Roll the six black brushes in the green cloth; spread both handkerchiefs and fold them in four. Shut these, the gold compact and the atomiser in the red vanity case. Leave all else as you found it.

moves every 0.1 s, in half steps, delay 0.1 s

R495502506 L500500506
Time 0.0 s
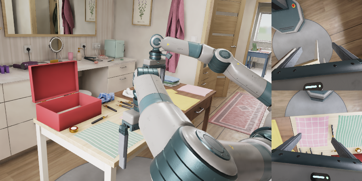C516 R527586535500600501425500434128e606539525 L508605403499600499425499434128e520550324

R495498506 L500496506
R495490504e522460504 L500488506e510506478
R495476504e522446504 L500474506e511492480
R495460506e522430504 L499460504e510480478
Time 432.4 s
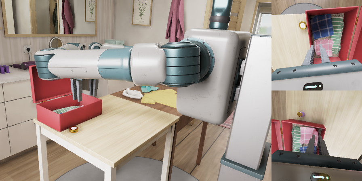C516 R443603546496600495584500445015e529541568 L426603521504600506412500548023e430537432

L506500468497454499505
L507502467497454499500
L506502468497454499505
L506502468497454499500
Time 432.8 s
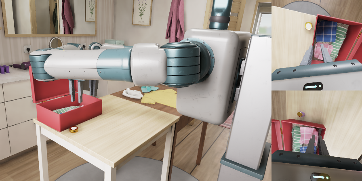C516 R443603546496600495584500445015e529541568 L427603515502600506403501525033e428537427

L504500466497454499505
L506500468497454499500
L504502466496454500505e493492478
L506502468494454499500
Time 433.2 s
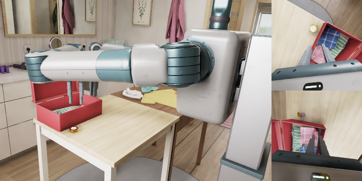C516 R443603546496600495584500445015e529541568 L427603510501600505400501498043e427538422

L506502468496454498505
L506502468497454499500
L504502466497454499505
L506504468497454499500
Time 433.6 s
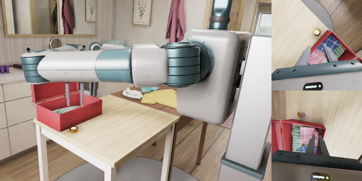C516 R443603546497600495584500445015e529541568 L428603505500600503404501472053e426537418

L505504471497454499505
L506508472497454499500
L505512475497456499500
L506528472497456499500
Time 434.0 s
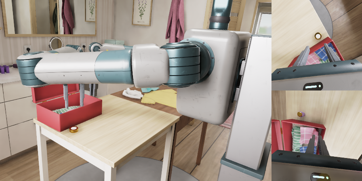C516 R443603546496600495584500445015e529541568 L428604500500600501415501447063e425539414

L508544471497460499500
L507562474497462499500e501526480
L506572480499468498500
L506568487500474500500
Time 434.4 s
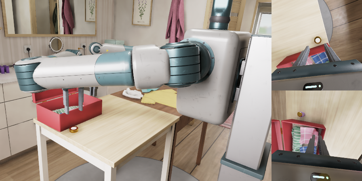C516 R443603546496600495584500445015e529541568 L429610495500600500430500429063e425542411

L506556491500480500500
L504536495
hold
hold
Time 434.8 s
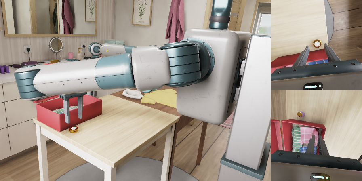C516 R443603546496600495584500445015e529541568 L429620493500600499440500420063e426547409

hold
hold
L502510499
L502524499500500500495
L502540499
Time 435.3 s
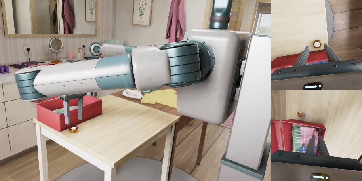C516 R443603546496600495584500445015e529541568 L429621493500600500440500420063e426548409

L500550500
L500550500
L501542502
L503530501
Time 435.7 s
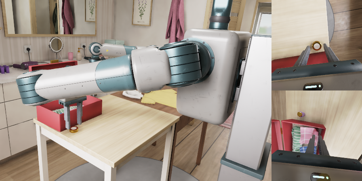C516 R443603546496600495584500445015e529541568 L429628493501600499440500420058e427552409

L503522501
L503514501
hold
hold
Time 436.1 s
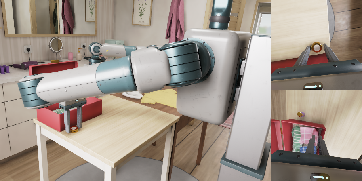C516 R443603546496600495584500445015e529541568 L429632493501600499440500420058e428554409

hold
L503500501500500500494
hold
L503500501500500500494
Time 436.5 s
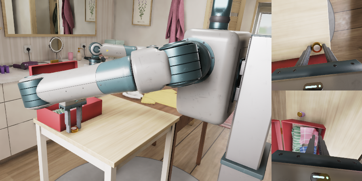C516 R443603546496600495584500445015e529541568 L429632493501600500440500420052e428554410

hold
L503500501501500502494
hold
hold
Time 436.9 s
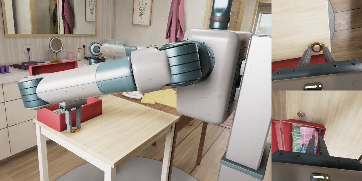C516 R443603546497600495584500445015e529541568 L429632493500600500440500420044e428554409

L502500499500500500494
hold
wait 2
L503480501
L503458501
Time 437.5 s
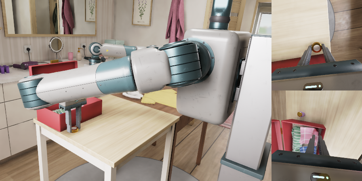C516 R443603546497600495584500445015e529541568 L429632493500600500440500420043e428554409

L503424501e487452499
L504400500e484438498
L503384501
L499380506
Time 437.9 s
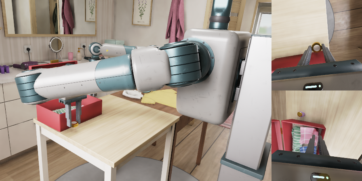C516 R443603546497600495584500445015e529541568 L429622493500600500440500420043e426549409

L480396525
L458418546
L438448566
L425478579
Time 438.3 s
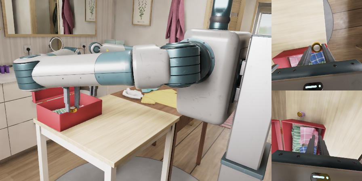C516 R443602546496600495584500445015e529541568 L426604496501600500440500420043e425539412

L423506580
L428530573
L448556552e522514564
L470578531e518526543
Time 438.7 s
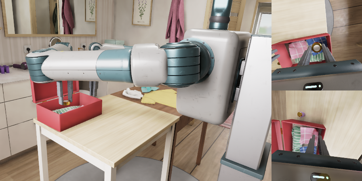C516 R443603547496600495584500445015e529541568 L413603509502600499440501420043e428538426

L487592513
L496596505
L501584502
L503566501
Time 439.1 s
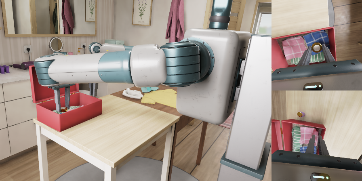C516 R443602546496600495584500445015e529541568 L409616513501600500440500420043e431543431

L503540501
L502520499
hold
hold
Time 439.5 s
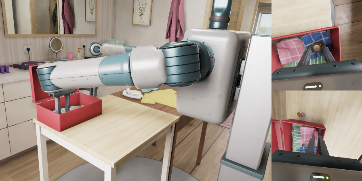C516 R443603546496600495584500445015e529541568 L409625513500600500440500420043e432548432

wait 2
L503502501
L503506501
L503510501
L503510501
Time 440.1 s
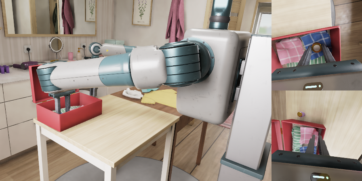C516 R443603546497600495584500445015e529541568 L409625513500600500440500420043e432548432

L503510501
L503510501
L504510500
L504510500
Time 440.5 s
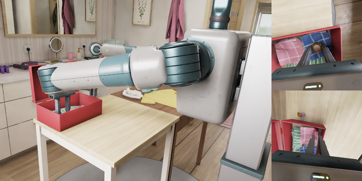C516 R443603546497600495584500445015e529541568 L409627513501600500440500420043e433549432

L503510501
L502510499
L503510501
L503510501
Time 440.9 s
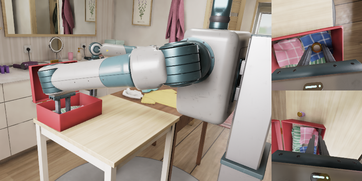C516 R443603546496600495584500445015e529541568 L409629513501600500440500420043e433550432

hold
hold
hold
hold
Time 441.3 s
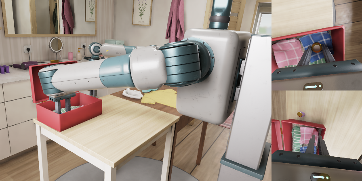C516 R443603546496600495584500445015e529541568 L409630513500600500440500420043e433551432

hold
hold
hold
hold
hold
L503502501500500500511
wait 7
L504490500
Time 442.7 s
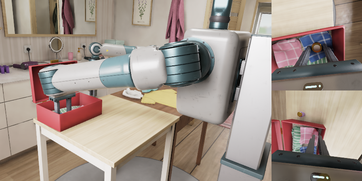C516 R443603546496600495584500445015e529541568 L409630513501600500440500420054e433551433

L504480500
L502462499
L502448499
L503428498e487452494
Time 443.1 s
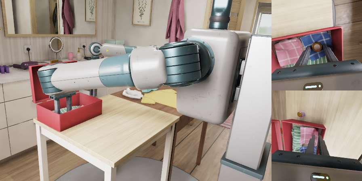C516 R443603546497600495584500445015e529541568 L410627513500600500440500420054e433550432

L505414497
L506402494
L507398493
L508408495
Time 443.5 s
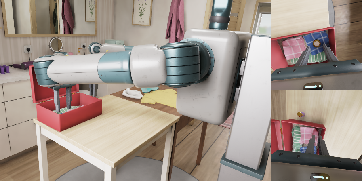C516 R443603546497600495584500445015e529541568 L410612512500600500440500420054e430542430

L507428496
L505456497
hold
L503492501498500501500
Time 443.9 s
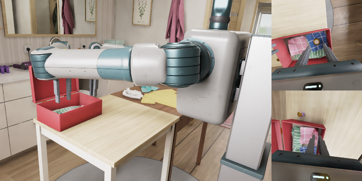C516 R443603546496600495584500445015e529541568 L410601512500600500440500420054e429536429

hold
hold
hold
R499500520500508500506
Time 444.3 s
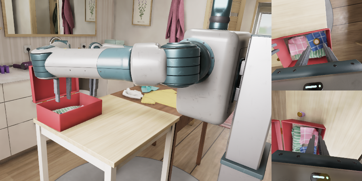C516 R443603546497600495584500445015e529541568 L410600512500600500440500420054e429535429

R493500545502516499517
R483498577503528498500
R478498602507538496511
R472500615507544496500
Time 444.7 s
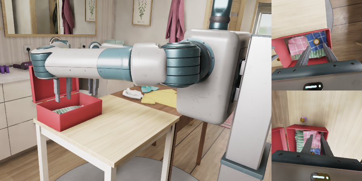C516 R441602554497600496578500437042e528540568 L410600512500600500440500420054e429535429

R472506615507546496500
R476526592505536497500
R479542563503522498500
R485548536
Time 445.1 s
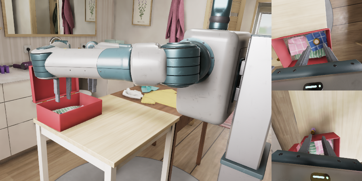C516 R436604572500600499561499421043e522537563 L410600512500600500440500420054e429535429

R491542520503506501500
R497528509
hold
hold
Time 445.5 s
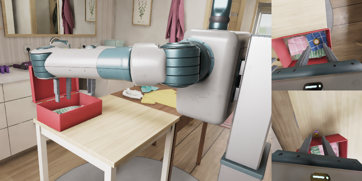C516 R434610576500600499558499418043e518539557 L410600512500600500440500420054e429535429

hold
R504502500
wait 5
R505508497
R505520497
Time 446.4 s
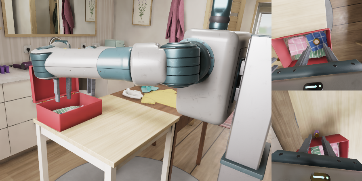C516 R434611576500600500558500418043e518540557 L410600512500600500440500420054e429535429

R505536497
R503546498
R502548499
R504548500500500500496
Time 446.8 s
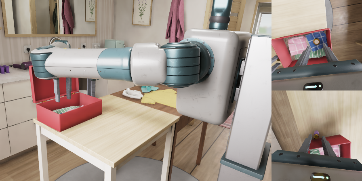C516 R434617575500600500558500418043e517542556 L410600512500600500440500420054e429535429

R504542500
R504536500
R504528500
R504522500
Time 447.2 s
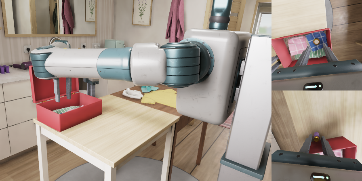C516 R434623575500600499558499418039e516545553 L410600512500600500440500420054e429535429

hold
hold
R504502500
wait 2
R504500500501500502496
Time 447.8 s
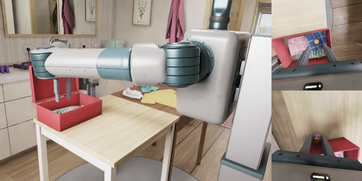C516 R434626575500600500558500418039e516547552 L410600512500600500440500420054e429535429

hold
R504500500500500500496
hold
R504500500500500500496
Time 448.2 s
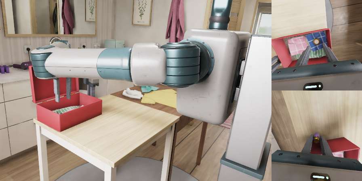C516 R434626575500600500558500418031e516547552 L410600512500600500440500420054e429535429

hold
R504500500500500500496
hold
R504500500500500500496
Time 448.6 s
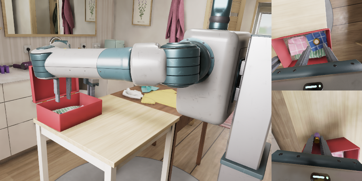C516 R434626575500600500558500418025e516547552 L410600512500600500440500420054e429535429

hold
R504500500501500502496
R504502500500500500505
hold
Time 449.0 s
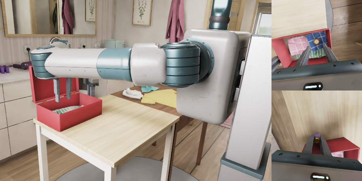C516 R434626575500600500558500418025e516547552 L410600512500600500440500420054e429535429

hold
hold
hold
R504488500
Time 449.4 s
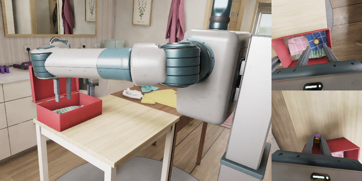C516 R434626575500600500558500418025e515547551 L410600512500600500440500420054e429535429

R506470498
R509442496
R516420495
R521400491
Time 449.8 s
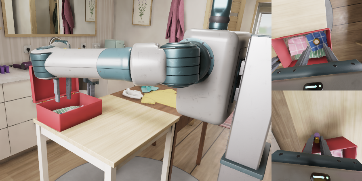C516 R434622575500600500558500418025e517545554 L410600512500600500440500420054e429535429

R525390487498498501500
R520396475498494501500
R513410468500488500500
R500438460499476498500
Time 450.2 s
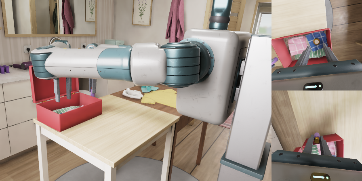C516 R437605573499600500559501419025e523538563 L410600512500600500440500420054e429535429

R488464455499466498500 L502502499
R480486451500458500500
R477500453500458500500
R476514463501466502500
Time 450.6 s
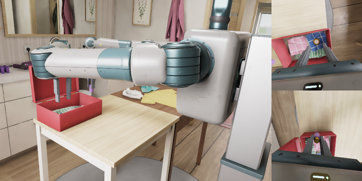C516 R435597566500600500571500430025e521533562 L410600512500600500440500420054e429535429

R474528474500478500500
R479534485501488502500
R484530494
R493520500
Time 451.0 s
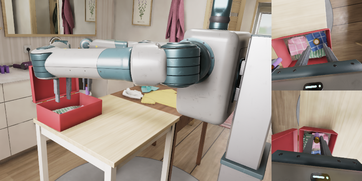C516 R431600561500600500582500442025e516534556 L410600512500600500440500420054e429535429

R498510501
hold
hold
hold
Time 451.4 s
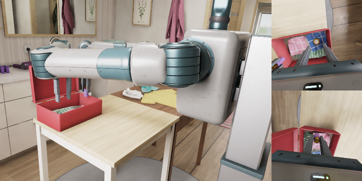C516 R429602561499600501582501443025e515535554 L410600512500600500440500420054e429535429

R501510502
R499520503497500499500
R498536504
R499548506
R499556503
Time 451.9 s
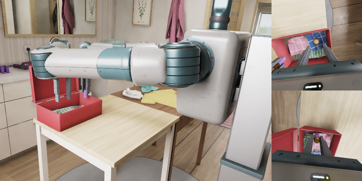C516 R429605561500600499582500443025e514537553 L410600512500600500440500420054e429535429

R499556503
R501550502
R504540502
hold
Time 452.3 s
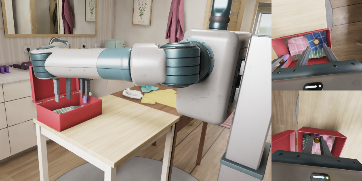C516 R428614562500600499582499443025e513541549 L410601512500600500440500420054e429535429

R504510500
R504504500
hold
hold
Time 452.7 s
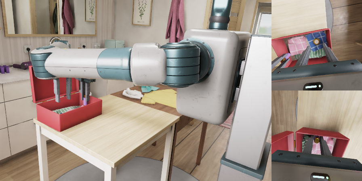C516 R428617562500600499582500443025e512542549 L410600512500600500440500420054e429535429

hold
R504502500
R504506500
R504508500
R504510500
R504510500
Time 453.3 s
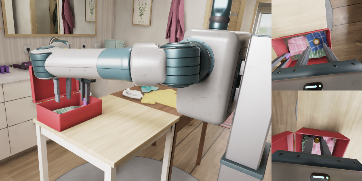C516 R428618562500600499582500443025e512543548 L410600512500600500440500420054e429535429

R504512500
R504512500
R504512500
R504510500
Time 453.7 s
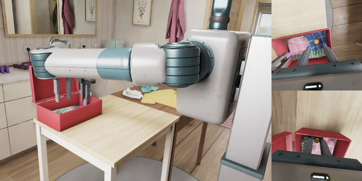C516 R428620562500600499582500443025e512544548 L410600512500600500440500420054e429535429

R506510501
R506510501502498499500
R504512500
R504512500
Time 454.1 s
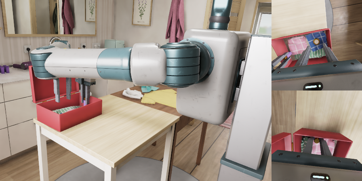C516 R428621562500600500582500443025e512545547 L410600512500600500440500420054e429535429

R504512500
R504510500
R504510500
R503510498
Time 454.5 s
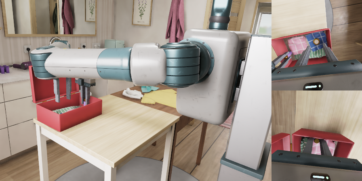C516 R428623562501600500582500443025e511545546 L410601512500600500440500420054e429535429

R505512497
R506510498
R504500500
hold
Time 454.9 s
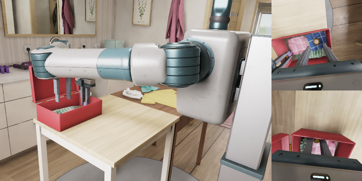C516 R428624562500600500582500443025e511546545 L410600512500600500440500420054e429535429

hold
hold
hold
hold
hold
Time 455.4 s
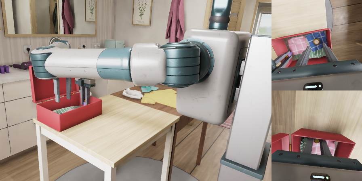C516 R428624562500600500583500443025e511546545 L410601512500600500440500420054e429535429

R504500500500500500511
hold
hold
hold
hold
